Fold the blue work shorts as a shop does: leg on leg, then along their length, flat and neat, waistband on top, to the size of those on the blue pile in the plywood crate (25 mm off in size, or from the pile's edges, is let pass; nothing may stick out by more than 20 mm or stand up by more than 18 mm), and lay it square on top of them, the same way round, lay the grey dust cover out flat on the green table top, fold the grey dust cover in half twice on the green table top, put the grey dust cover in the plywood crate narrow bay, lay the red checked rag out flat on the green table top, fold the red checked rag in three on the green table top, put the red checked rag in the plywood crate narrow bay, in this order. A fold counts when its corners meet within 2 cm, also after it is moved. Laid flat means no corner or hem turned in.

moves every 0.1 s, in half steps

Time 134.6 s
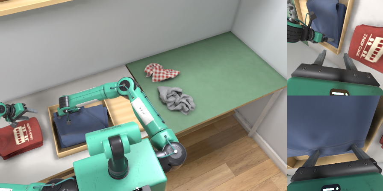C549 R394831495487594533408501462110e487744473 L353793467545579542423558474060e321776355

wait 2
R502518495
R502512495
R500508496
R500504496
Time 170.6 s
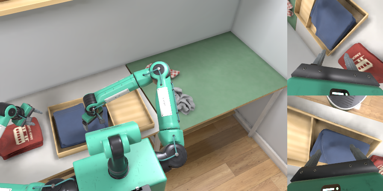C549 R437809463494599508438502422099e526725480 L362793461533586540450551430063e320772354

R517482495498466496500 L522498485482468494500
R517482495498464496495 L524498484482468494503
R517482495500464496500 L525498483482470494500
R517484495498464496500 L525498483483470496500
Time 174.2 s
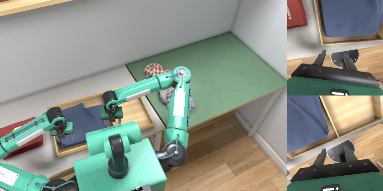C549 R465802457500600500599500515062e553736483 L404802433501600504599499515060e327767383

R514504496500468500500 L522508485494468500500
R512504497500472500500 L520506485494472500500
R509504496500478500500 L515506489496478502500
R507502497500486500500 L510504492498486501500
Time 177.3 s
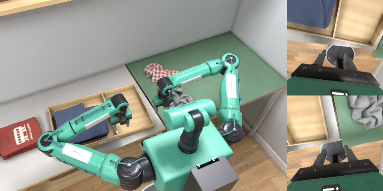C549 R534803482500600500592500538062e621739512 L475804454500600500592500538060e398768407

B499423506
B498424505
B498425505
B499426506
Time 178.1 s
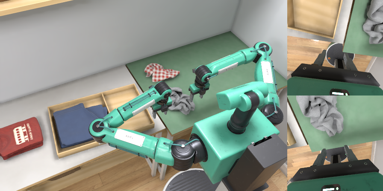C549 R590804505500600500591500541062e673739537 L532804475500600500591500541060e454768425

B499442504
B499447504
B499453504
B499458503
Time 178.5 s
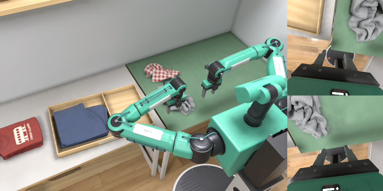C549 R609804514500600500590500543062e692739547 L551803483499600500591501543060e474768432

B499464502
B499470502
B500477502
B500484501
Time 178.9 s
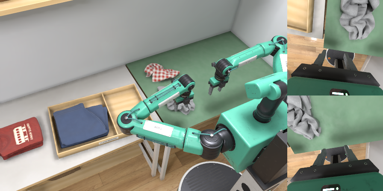C549 R618804518500600500590500543062e703739552 L561803487499600500590501543060e486768437

B500490501
hold
R498498496
hold
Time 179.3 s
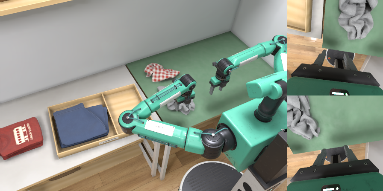C549 R620804519500600500590500543062e705739553 L563804488500600500590500543060e488768437

hold
hold
L481498495500504500500
L455498491500508500500
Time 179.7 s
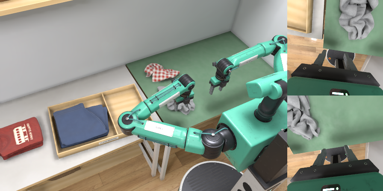C549 R620804519500600500590500543062e705739553 L560803488500600500591500541060e488768436

L425498486500512500500
L404500481500516500500
L393500482500520500500
L394498483501520502500
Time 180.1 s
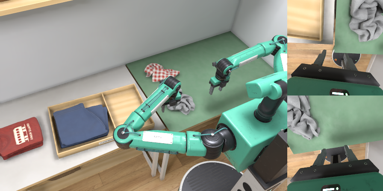C549 R620803519500600500590500543062e705739553 L540804484500600500595500530060e483768417

L396498485501520502500
L401498485501520502500
L406500487500520500500
L406500487500520500500
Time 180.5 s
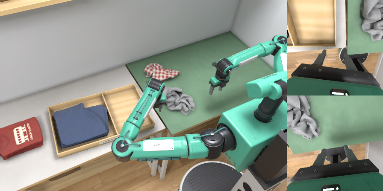C549 R620803519500600500590500543062e705739553 L519804481500600500599500516060e482767400

L409500490501518502500
L411498489501518502500e503488460
L416500491501520502500
L418500491501520502500
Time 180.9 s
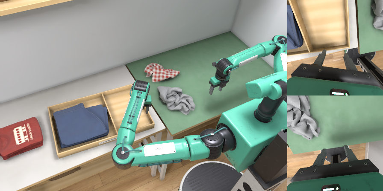C549 R620804519500600500590500543062e705739553 L500804479500600500600500502060e483765390

L421500492498520501500
L422498494500520500500
L425500496501520502500
L429500497501518502500
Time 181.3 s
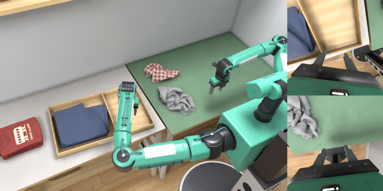C549 R620804519500600500590500543062e705739553 L483805478500600500599500488060e483765386

L432502498501518502500
L435502499501520502500
L437502500501520502500
L440502501501520502500
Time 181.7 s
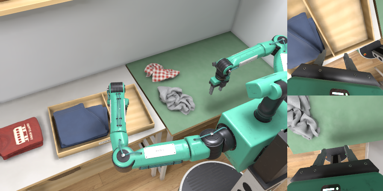C549 R620804519500600500590500543062e705739553 L469805477500600500597500474060e483765386

L442502500500520500500
L444502501500518500500
L448502504501518502500
L448502506501520502500e497496523
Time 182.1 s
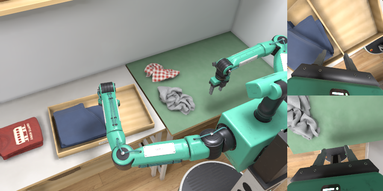C549 R620804519500600500590500543062e705739553 L457807478500600500592500461060e483766389

L451502507501520502500
L454502508501520502500
L460506508499518503500
L460506508498518501500
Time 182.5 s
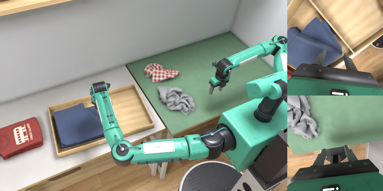C549 R620804519500600500590500543062e705739553 L447808480500600500586500448060e482766394

L463504511500520500500
L464504513501520502500
L469506513501520502500
L471508514501518502500
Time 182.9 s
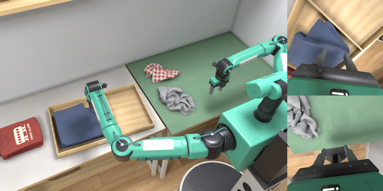C549 R620804519500600500590500543062e705739553 L439810482500600500577500436060e482766400

L472510516500516500500
L475518517500512500500
L480532515
L486546512501502502500
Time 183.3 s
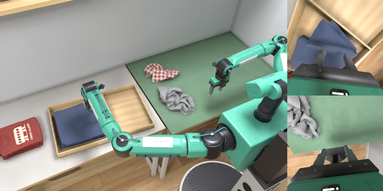C549 R620804519500600500590500543062e705739553 L434816486501600500573499431060e482768406

L490542508
L494528507
L499512503
L503502501
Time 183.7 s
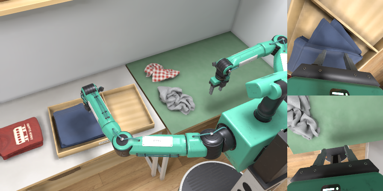C549 R620804519500600500590500543062e705739553 L433821487500600500572500431060e482770408

hold
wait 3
L504494498
hold
hold
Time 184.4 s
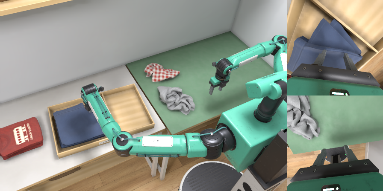C549 R620804519500600500590500543062e705739553 L433821487500600500572500431060e482770408

hold
L504506500
L507516501
L506518500
L504514498
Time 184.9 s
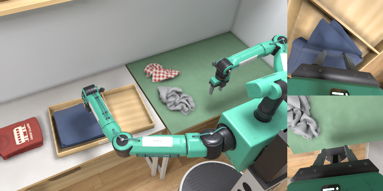C549 R620804519500600500590500543062e705739553 L433824487500600500572500431060e482771408

L502514499
L502520499
L502524499
L504524498
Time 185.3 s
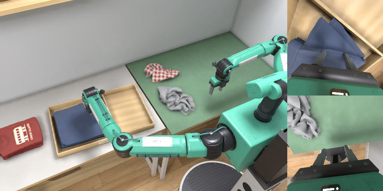C549 R620804519500600500590500543062e705739553 L433828487500600500572500431060e483773408

L504522498
L503518501
L503512501e501502508
L502512499e500498506
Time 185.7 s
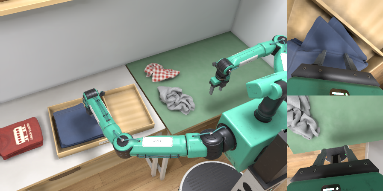C549 R620803519500600500590500543062e705739553 L433831487500600500572500431060e483774408

L502512499
hold
hold
L502510499
L502492499
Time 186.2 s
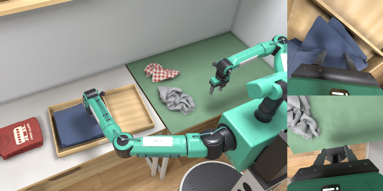C549 R620804519500600500590500543062e705739553 L433832487499600500572500431060e483773409

L502474499
L502458499
L503450501
L497464508
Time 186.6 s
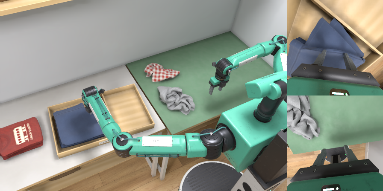C549 R620804519500600500590500543062e705739553 L433825488500600500572500431060e482771408

L488486514
L482496518
L480498519
L482498520
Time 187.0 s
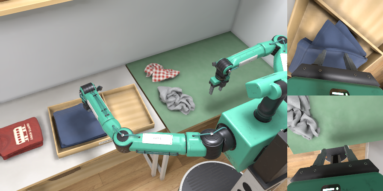C549 R620804519500600500590500543062e705739553 L429823491500600500572500431060e483771415

L485498517
L491500510
L499506503
L502516499
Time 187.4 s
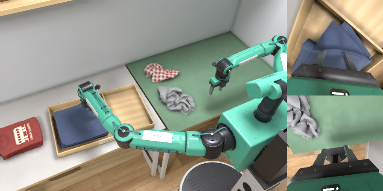C549 R620804519500600500590500543062e705739553 L427824494500600500572500431060e484771420

L501522497
L502524499
L504524498
L504520498
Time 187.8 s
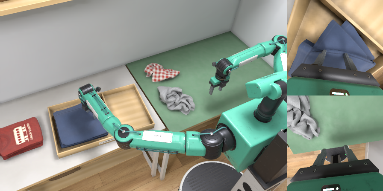C549 R620803519500600500590500543062e705739553 L427830494500600500572500431060e484773420

L504518498
L504514498
L504512498
L502514499
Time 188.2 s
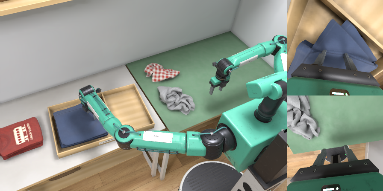C549 R620803519500600500590500543062e705739553 L427831494500600500572501431060e484774420

hold
hold
L504510498
L504494498
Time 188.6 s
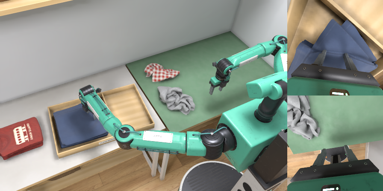C549 R620804519500600500590500543062e705739553 L427831494500600500572500431060e484774420

L502474499
L502458499
L502450499
L496464506
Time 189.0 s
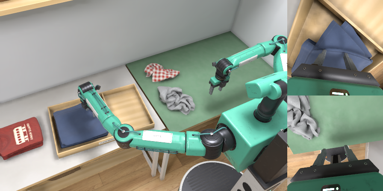C549 R620803519500600500590500543062e705739553 L427824494500600500572500431060e484772420

L486484514
L482498518
L480498519
L482496518
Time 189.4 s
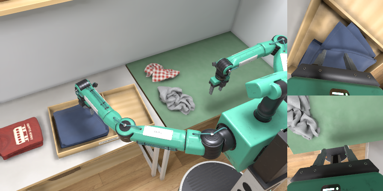C549 R620804519500600500590500543062e705739553 L422824498500600500572500431060e486771428

L482496518
L489500511
L499508503
L503516497
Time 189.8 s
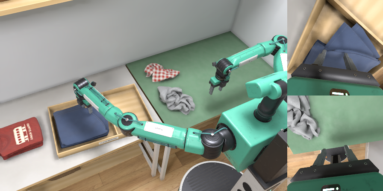C549 R620804519500600500590500543062e705739553 L420825500500600500572500431060e488770436

L503522497
L504524498
L504522498
L504520498
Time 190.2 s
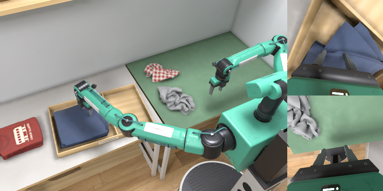C549 R620804519500600500590500543062e705739553 L420830500500600500572500431060e488772436

L504518498
L504514498
L504516498
L504516498
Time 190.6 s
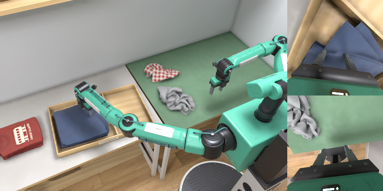C549 R620803519500600500590500543062e705739553 L420831500499600501572501431060e488773436

hold
hold
L505512496
L505496496e501490508
L505476496
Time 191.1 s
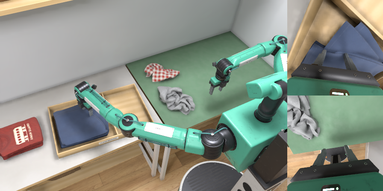C549 R620804519500600500590500543062e705739553 L420830500499600500572501431060e488773436

L506460498
L506450498
L506464498
hold
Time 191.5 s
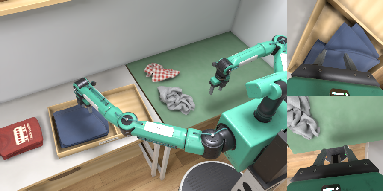C549 R620803519500600500590500543062e705739553 L420823500500600500572500431060e488769435

hold
hold
hold
hold
L505496496
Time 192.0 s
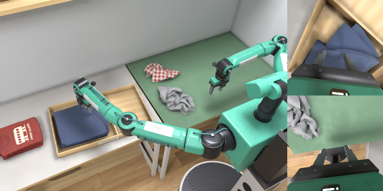C549 R620803519500600500590500543062e705739553 L420824500500600500572500431060e488769435

L505496496
hold
hold
L516482498
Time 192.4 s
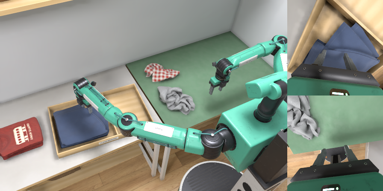C549 R620804519500600500590500543062e705739553 L420823500500600500572500431060e487769435

L532466498
L549444497
L564432497
L575436497
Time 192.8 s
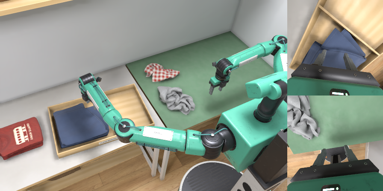C549 R620803519500600500590500543062e705739553 L430812499499600500572501431060e484767425

L576452496499498498500
L579474498501494497500
L584486498502488495500e494500466
L586492499501486493500
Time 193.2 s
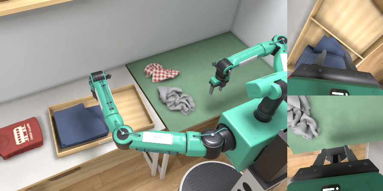C549 R620804519500600500590500543062e705739553 L444808499500600501575500434060e483767415

L586492499501486493497
L589496500502486495500
L589494500502486495500
L590494497501486493500
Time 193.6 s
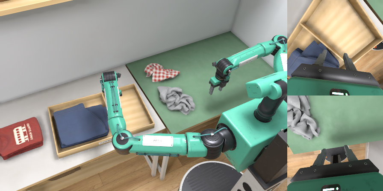C549 R620804519500600500590500543062e705739553 L464806499504600502582498443057e482768409

L592494499503486492500
L591496499501486493500e500502489
L593496500502486495497e500498494
L596494501502486495500
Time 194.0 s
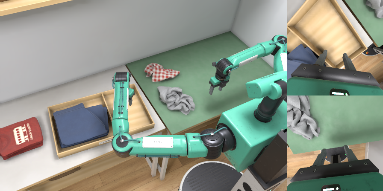C549 R620803519500600500590500543062e705739553 L483806499507600505587496452054e482768406

L598496501502486495500
L600496500501486493500
L598496501501486493500
L601496499502486495500
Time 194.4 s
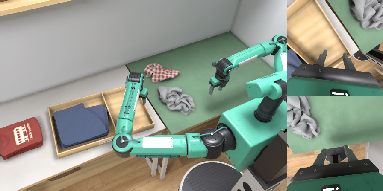C549 R620804519500600500590500543062e705739553 L500806500510599507591493460054e482769406

L601496499502488495497
L606496499502486495497e502502525
L604496500502486495500e501500530
L607496501502486495500
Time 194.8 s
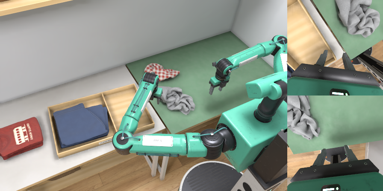C549 R620804519500600500590500543062e705739553 L522805500512599510595491469051e482770410

L608498501501488493500
L600496500501488493500
L589498500502490495500
L567498500503492497500
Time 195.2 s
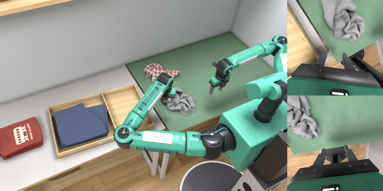C549 R620803519500600500590500543062e705739553 L542805501515598512597488478051e484771419

L548498500501494497500
L525498498
hold
hold
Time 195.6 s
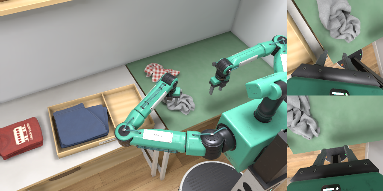C549 R620804519500600500590500543062e705739553 L548805501516598513597487480051e484772422

hold
hold
L500498500
L498500501
hold
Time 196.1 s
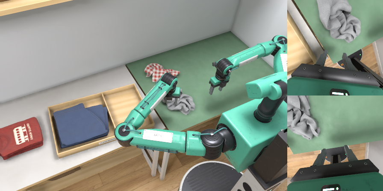C549 R620804519500600500590500543062e705739553 L548805501516598513597487480051e484772422

hold
hold
R497504503502496504497
R491510510500490506496
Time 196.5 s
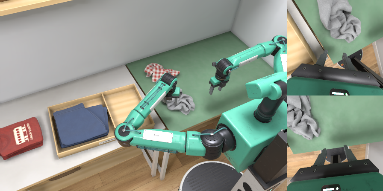C549 R619804519499600500589501545058e705740553 L548806501516598513597487480051e484772422

R485516517500484511500
R479522522502480514500
R478526524502478516500
R476526525502478516497
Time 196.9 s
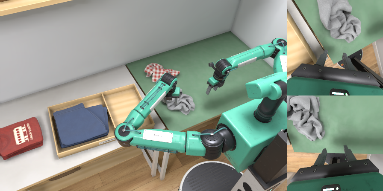C549 R615809524489599500581509557055e708745554 L548806501516598513597487480051e484772422

R476524525502478516500
R476524525503478518500e509524501
R476524525503478518500
R478524524502478516497
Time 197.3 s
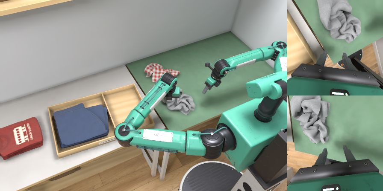C549 R609815530477597499569518570052e710750555 L548806501516598513597487480051e484772422

R477524523502478516500
R475524523502478516500
R479522522502480516500
R482518518504482514500
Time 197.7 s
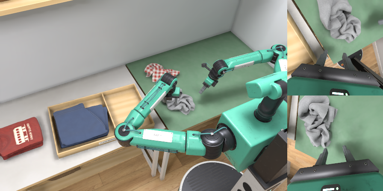C549 R604820535466594495555524580052e713757555 L548806501516598513597487480051e484772422

R486512514502486510500
R490508508500490506500
R497504503
hold
